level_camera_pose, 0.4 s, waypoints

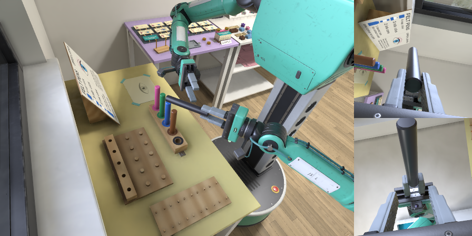R 96 473 570, 22 4 -97, -1 100 4, 45. L 126 475 483, -88 5 48, -4 -100 2, 22. Base. Camera 733, 6 72 69, 100 -8 0
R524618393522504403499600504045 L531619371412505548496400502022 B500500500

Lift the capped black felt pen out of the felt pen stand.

R524618392522500402499600500045 L531619371411501547499400499000
